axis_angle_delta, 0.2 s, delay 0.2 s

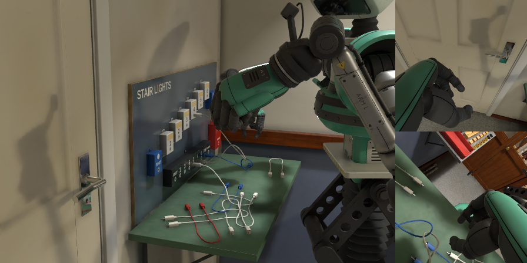R 264 -428 998, 13 2 -99, -99 4 -12, 13, tips 15 27 124, 15 67 125, 7 43 74, -10 41 66, -22 39 59. L 337 422 1219, 15 -56 -81, -96 -27 1, 14, tips 15 -26 124, 15 -67 125, 6 -43 74, -10 -41 66, -21 -39 60. Base. Camera 342 1215 1389, 7 -97 -23, -100 -7 1

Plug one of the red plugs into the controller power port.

right position: 2.9 12.0 -4.4; rotation: -0.81 -0.39 -0.44 7.6; gripper: 1.3; thumb: 0.0 0.0 0.0; index: 0.0 0.0 0.0; middle: 0.0 0.0 0.0; ring: 0.0 -0.1 0.0; little: 0.0 0.0 0.0
left position: 0.0 0.0 0.0; gripper: 1.4; thumb: 0.0 -0.1 0.0; index: 0.0 0.0 0.0; middle: 0.0 0.0 0.0; ring: 0.0 0.0 0.0; little: 0.0 0.0 -0.1
base: 0.0 0.0 0.0
